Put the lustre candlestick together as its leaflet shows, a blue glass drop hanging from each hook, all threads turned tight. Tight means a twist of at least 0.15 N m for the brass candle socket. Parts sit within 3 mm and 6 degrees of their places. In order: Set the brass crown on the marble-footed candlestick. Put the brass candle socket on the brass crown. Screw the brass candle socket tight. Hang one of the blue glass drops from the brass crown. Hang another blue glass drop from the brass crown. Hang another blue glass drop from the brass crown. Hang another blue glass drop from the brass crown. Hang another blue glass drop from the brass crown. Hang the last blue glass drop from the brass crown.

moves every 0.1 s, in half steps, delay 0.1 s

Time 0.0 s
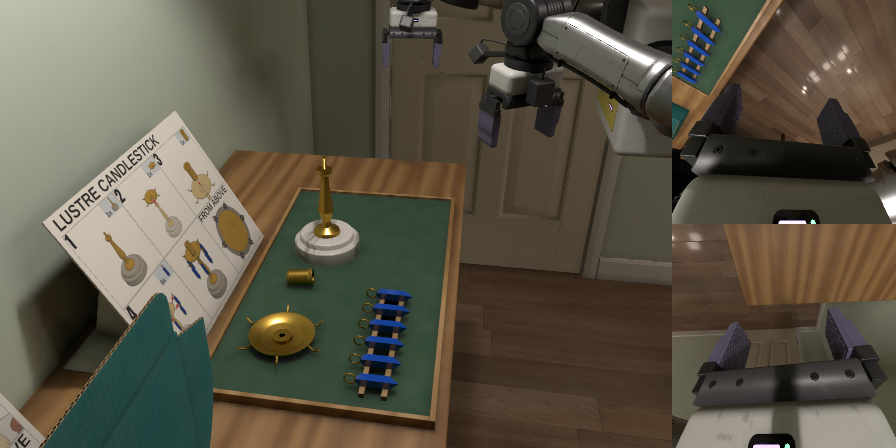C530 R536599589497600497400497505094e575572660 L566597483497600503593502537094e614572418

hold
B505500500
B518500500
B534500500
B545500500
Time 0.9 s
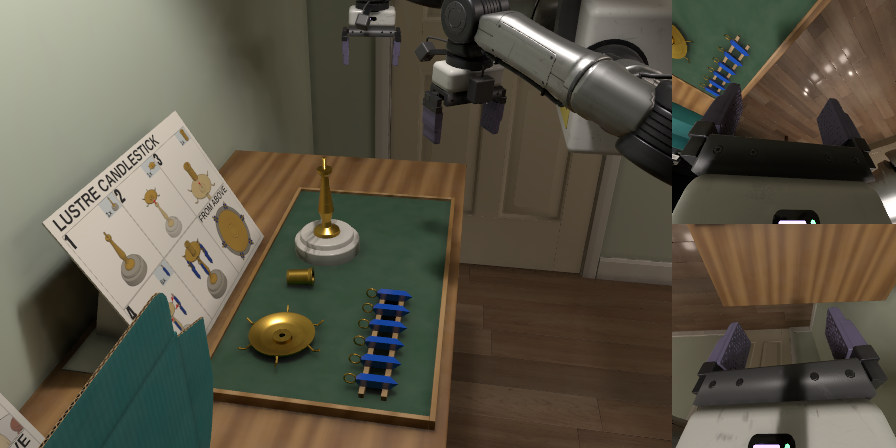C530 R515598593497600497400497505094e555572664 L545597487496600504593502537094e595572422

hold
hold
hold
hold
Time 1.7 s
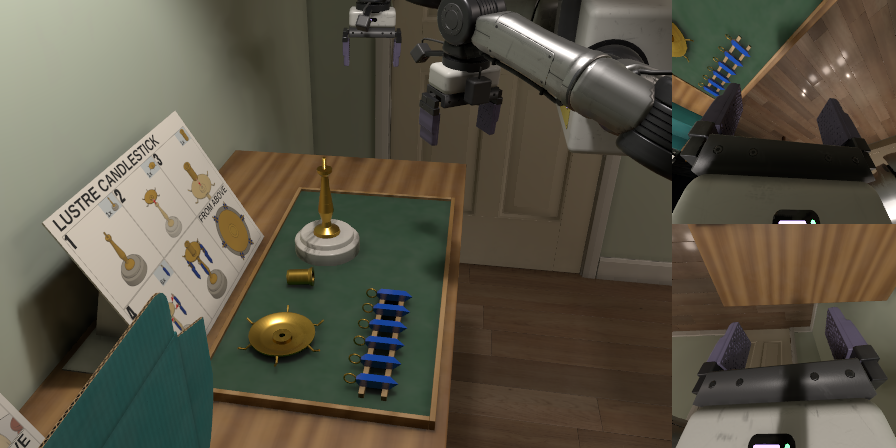C530 R515599593497600497400497505094e554572664 L543597487496600504591502542094e594571422

L438514487508464506500
L433522483508462506500
L429530477507462508500
L429536473509462509500
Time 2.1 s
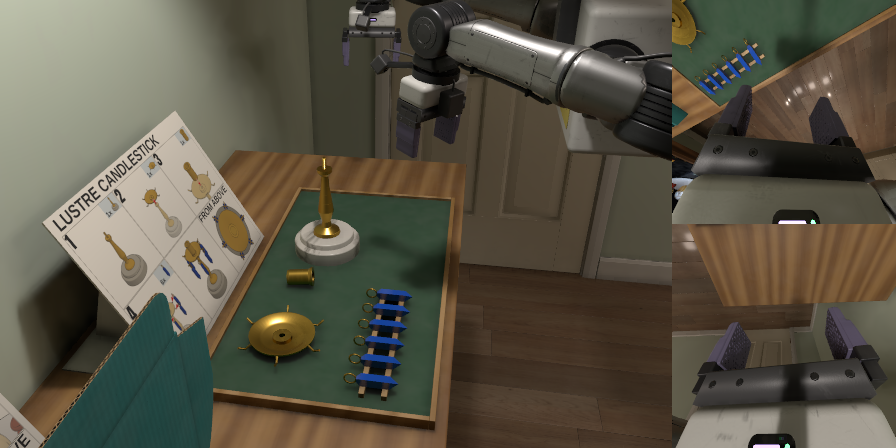C530 R515599593497600497400497505094e554572664 L529601484492599508576501565072e592565424

L429540468509462509500
L428546465508462510500
L427550463508464512500
L426552460509464515500
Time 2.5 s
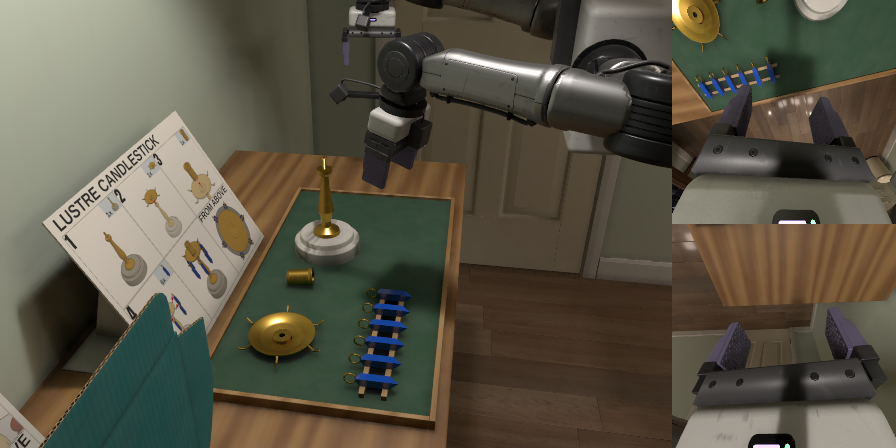C530 R515599593497600497400497505094e554572664 L514610477483598511556500583072e589567424

L426554456508464517500
L428556455507466519500
L427556452508466521500
L428556450507466523500
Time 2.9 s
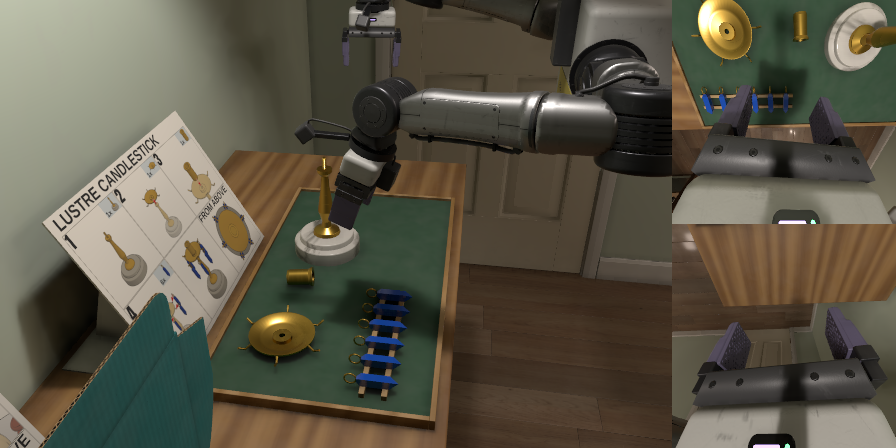C530 R515599593497600497400497505094e554572664 L499622468469594511533500594072e586570425

L431554449505468524500
L434552451504472526500
L437550450504474530500
L440546449503474532500
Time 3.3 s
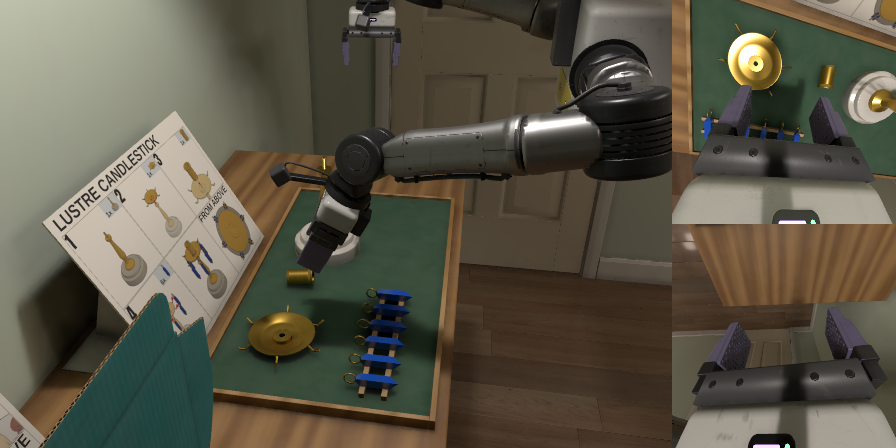C530 R515599593497600497400497505094e554572664 L484633457451587505511500599072e581572426

L445540451500476533500
L450534456500480535500
L456526461499484537500
L468518468499488532500
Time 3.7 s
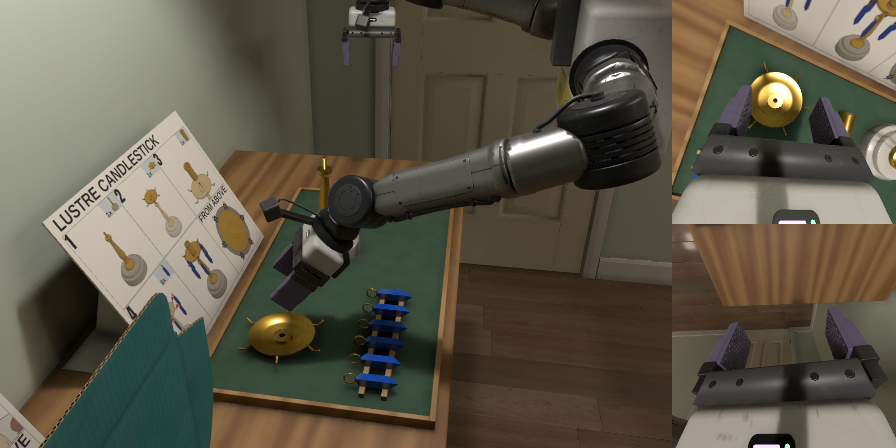C530 R515599593497600497400497505094e554572664 L473641447432573497495500600072e577575427

L478510477499492526500
L488504488500496515500
hold
hold
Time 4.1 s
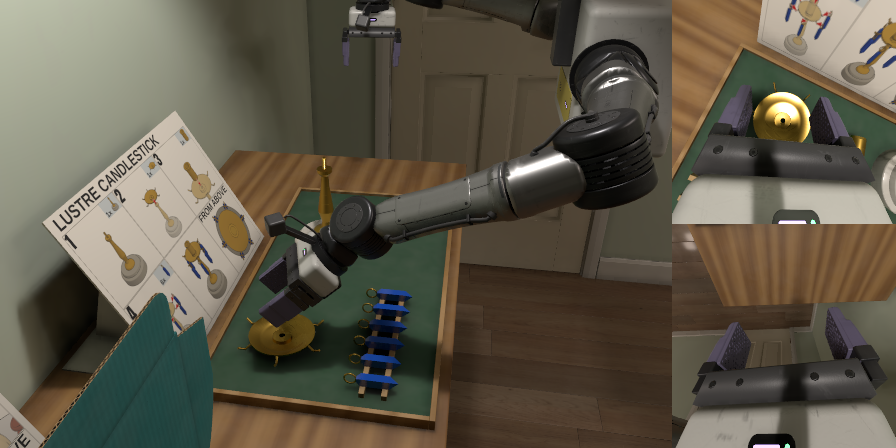C530 R515599593497600497400497505094e554572664 L469643443422562493490500600072e577580427

hold
L503518508500500500470
L505536513
L504554515
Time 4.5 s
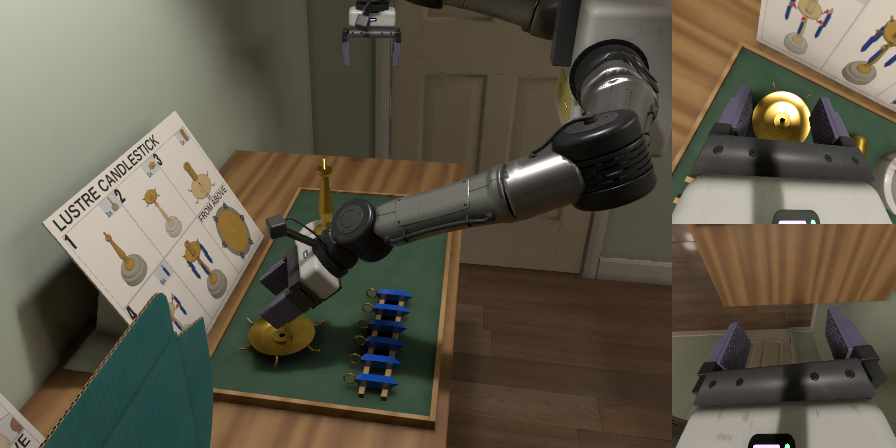C530 R515599593497600497400497505094e554572664 L469646444422562493490500600072e576581427

L503562512
L503556508
L501540503
L500524500e486504507
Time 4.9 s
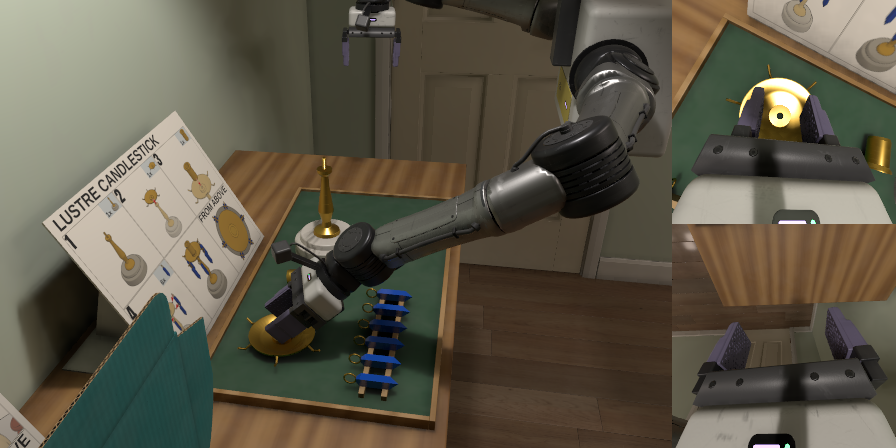C530 R515599593497600497400497505094e554572664 L470657446422562493490500600042e572584429

L500514500e489498506
L500506500e494496504
Le497496503
L500506500500500500460
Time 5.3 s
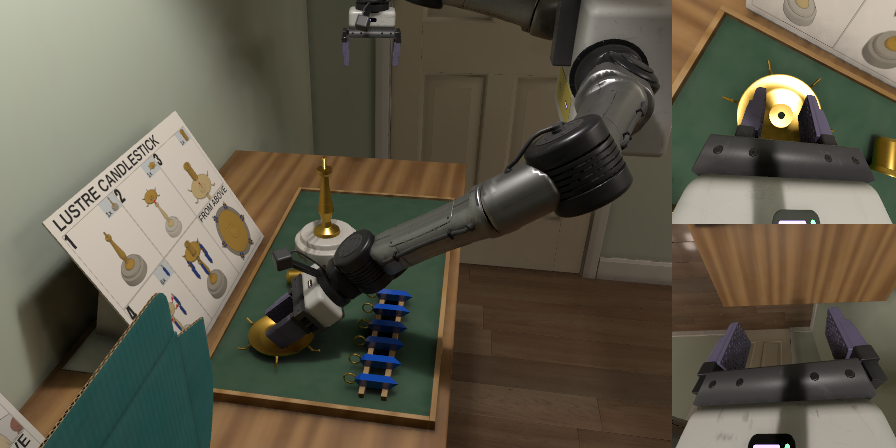C530 R515599593497600497400497505094e554572664 L470659446422562493490500600042e570584429

L500506500500500500460
L500506500500500500460
hold
L502504501498500499468
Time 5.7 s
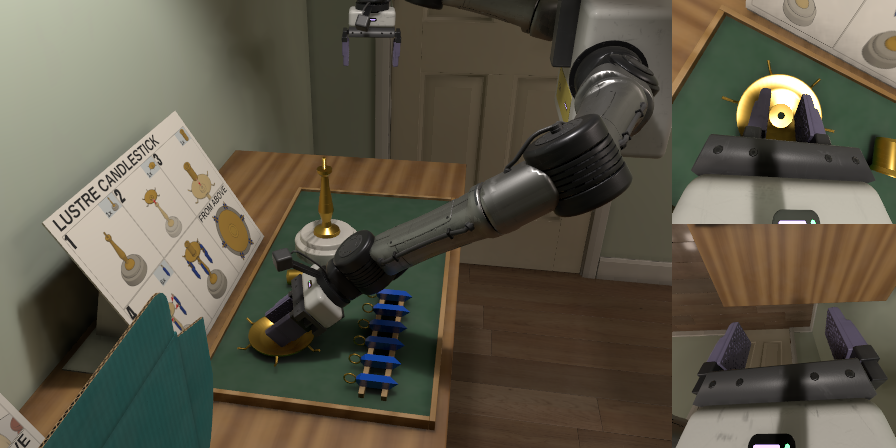C530 R515599593497600497400497505094e554572664 L470659446421561493490500600029e570584430

hold
hold
hold
hold
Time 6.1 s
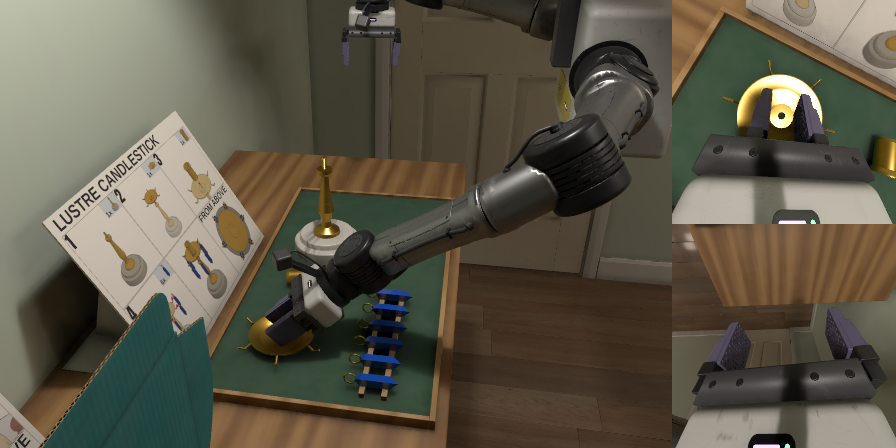C530 R515599593497600497400497505094e554572664 L470659446421561492490500600029e570584430

hold
hold
hold
L502490501
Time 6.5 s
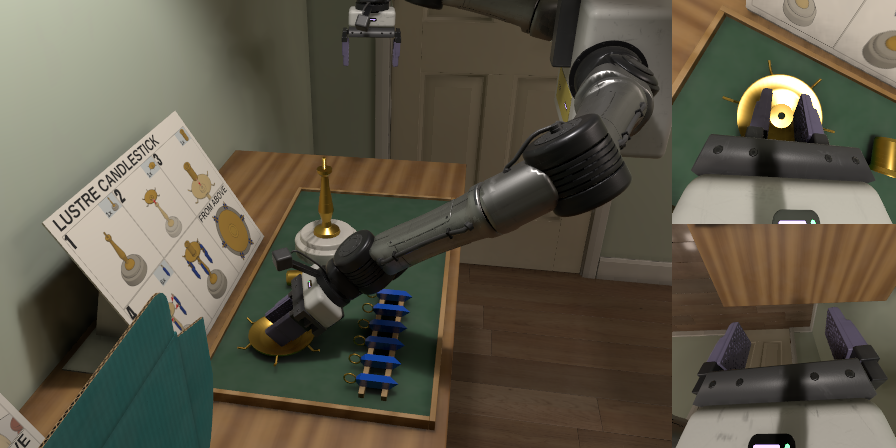C530 R515599593497600497400497505094e554572664 L470659446421561492490500600029e570584430

L505472498500498500500
L520456489501492503500
L536446483499488506500
L545430492499492508500
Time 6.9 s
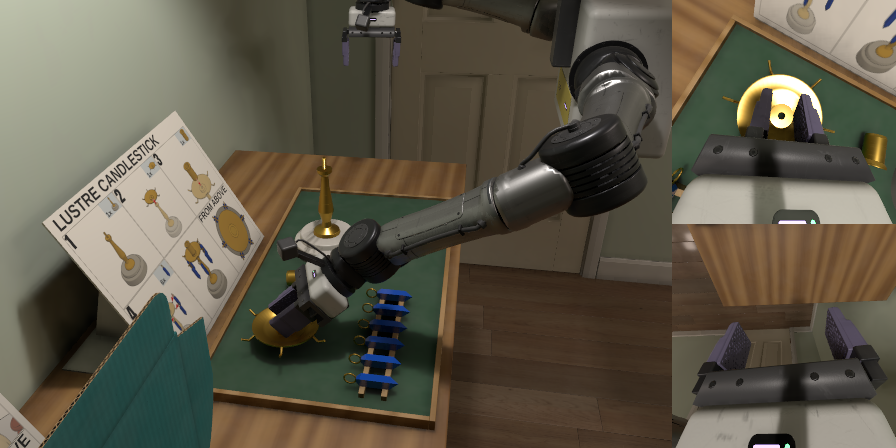C530 R515599593497600497400497505094e554572664 L473653445421561489486500599029e574583428

L543414513499502508500e596576466
L525408542500516504500e565562481
L507408562499528502500e525522494
L494414576500536500500
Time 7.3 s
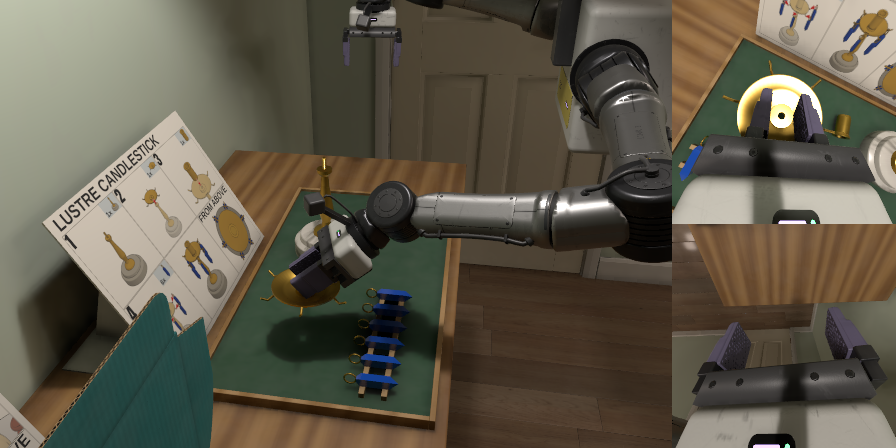C530 R515599593497600497400497505094e554572664 L480636450418557493492500600029e591595421

L491420584500540500500
L489428587499540497500
L488432586499540497500
L488434585500540496500
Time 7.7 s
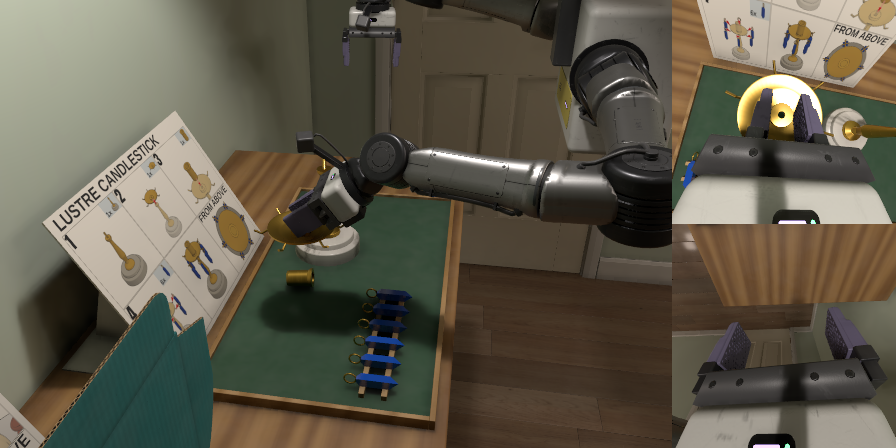C530 R515599593497600497400497505094e554572665 L479622465420558513516500599029e588591422

L489438583500538496500
L490444577499536497500
L490454566499532497500
L494472539498518499500
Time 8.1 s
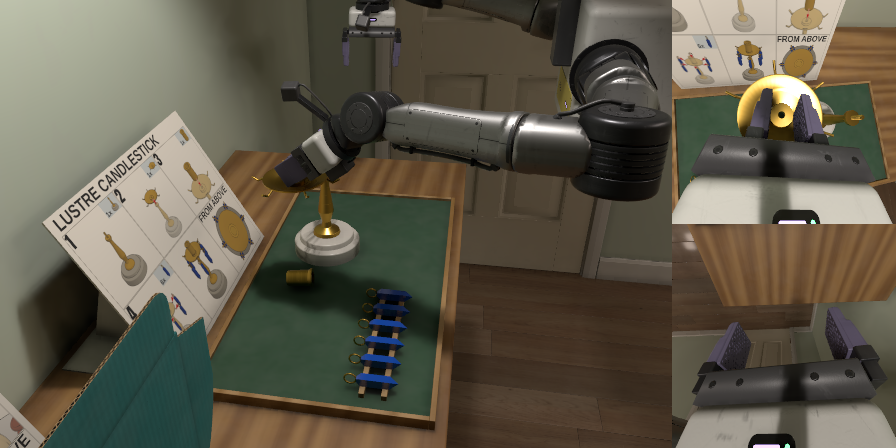C530 R515599593497600497400497505094e554572664 L476608485429561536546500589029e580578425

L498488514500506500500
hold
L501500498
L502500501
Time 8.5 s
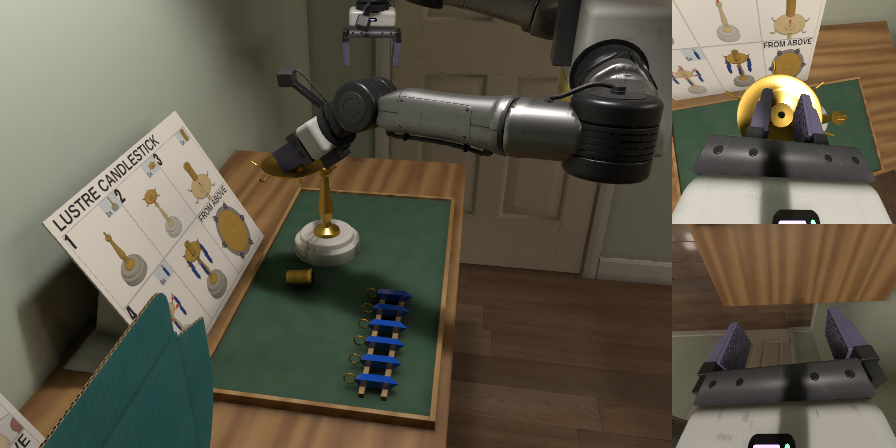C530 R515599593497600497400497505094e554572664 L476605488432561540550500586029e577573427

L507500514
L514500533500498500500
L526502560500496500500e487486509
L536504582500494500500e478482514
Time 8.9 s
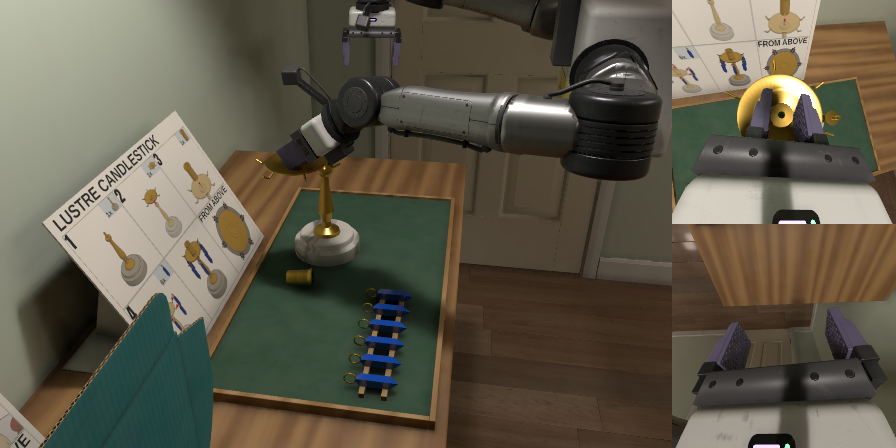C530 R515599593497600497400497505094e554572665 L478606493431561539549500587029e577572428

L538508585500494500500
L534510576500494500500
L525512557500494500500
L519512541
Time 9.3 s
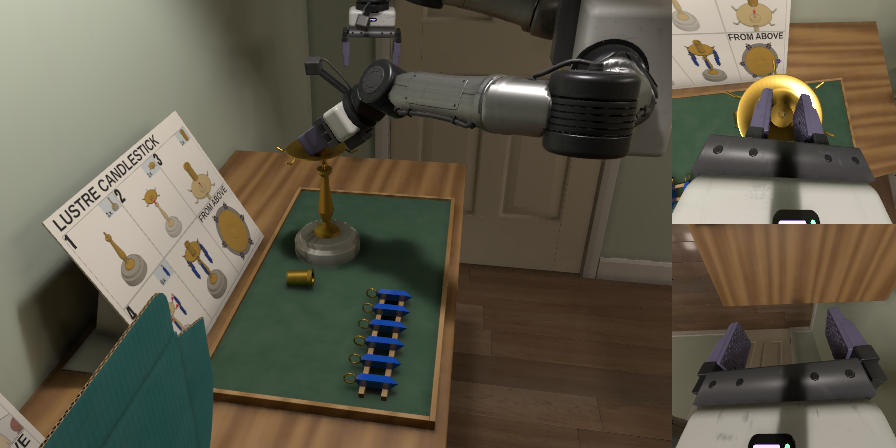C530 R515599593497600497400497505094e554572664 L485608510430561536545500589029e572568431

L511510525500498500500
L505508513500498500500
L502508505
L502510501
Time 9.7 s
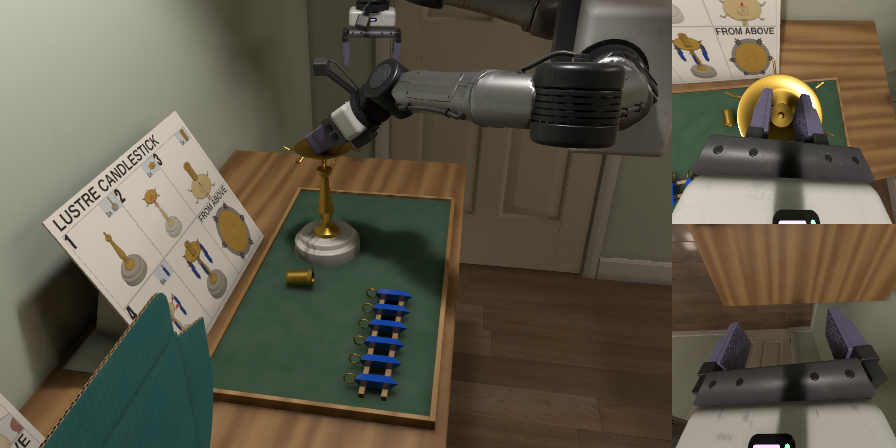C530 R515599593497600497400497505094e554572664 L487610514429561534544500590029e568566434

L500512500
L500512500
L500506500
hold
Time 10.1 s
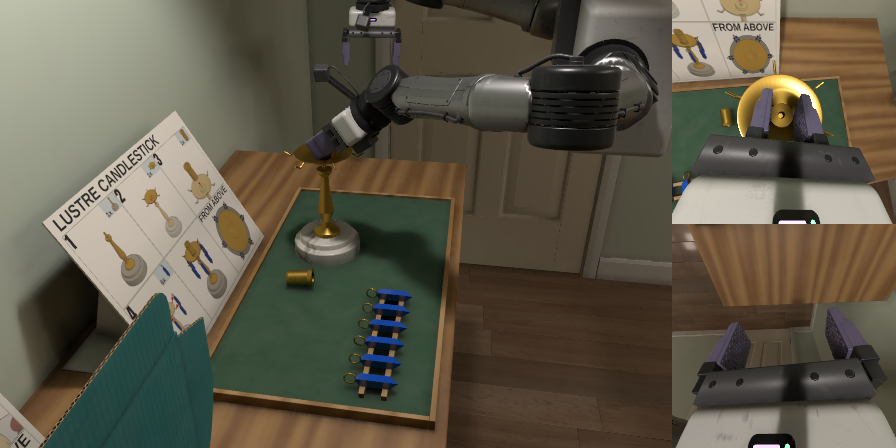C530 R515599593497600497400497505094e554572665 L488612515429561534544501590029e567567434

hold
L500508500
L500516500
L500518500
L500516500
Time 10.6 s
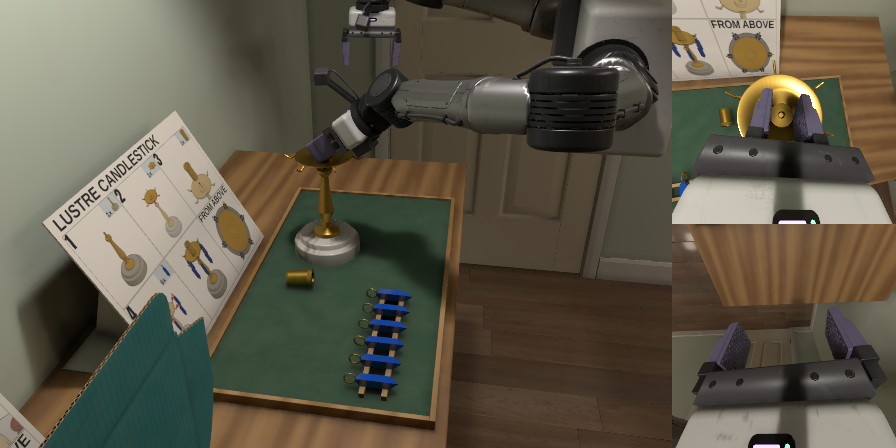C530 R515599593497600497400497505094e554572665 L488614515429561534544501590029e567567434

L500512500
L500508500
hold
hold
